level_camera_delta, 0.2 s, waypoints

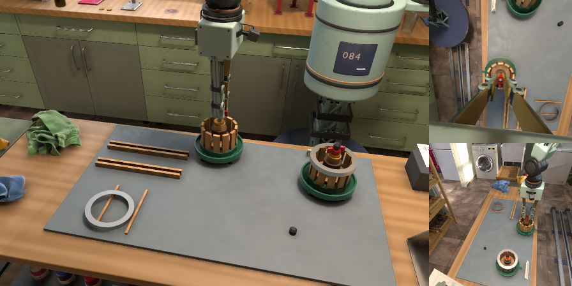R 19 519 807, 0 100 0, -29 0 -96, 21. Camera 687, 1 62 78, 100 -1 0

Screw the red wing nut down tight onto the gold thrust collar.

R500502500500500500525
